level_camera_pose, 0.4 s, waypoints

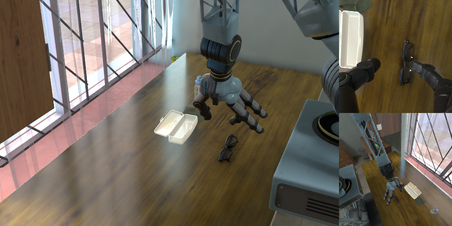R 156 640 1158, 9 94 34, 95 3 -32, 54, tips 0 -40 176, 30 123 158, 0 37 178, -30 123 158. Camera 752, 0 48 88, 100 0 0
R539660540509594534595503468054t500500500i500500500m500500500r500500500

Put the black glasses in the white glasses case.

R548663541511595528593500462055i500502499r500502499
